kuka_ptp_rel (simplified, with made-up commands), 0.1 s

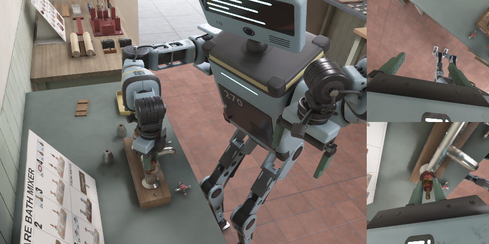R joints 118 11 -89 82 -87 92 -42, 519 -1 134, 0 1 -100, -92 -40 0, 26. L joints 25 123 29 118 132 -95 39, 338 351 342, 0 0 -100, 0 -100 0, 110. Torso joints 418. Base. Camera 900 587 850, -51 -60 -62, -79 62 5

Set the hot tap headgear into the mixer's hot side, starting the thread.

R: PTP_REL {A1 0.03, A2 0.38, A3 -0.04, A4 0.40, A5 0.13, A6 -0.54, A7 11.75}
R: GRIP(0.0)
L: PTP_REL {A1 -0.03, A2 0.05, A3 0.03, A4 -0.01, A5 0.03, A6 0.02, A7 0.01}
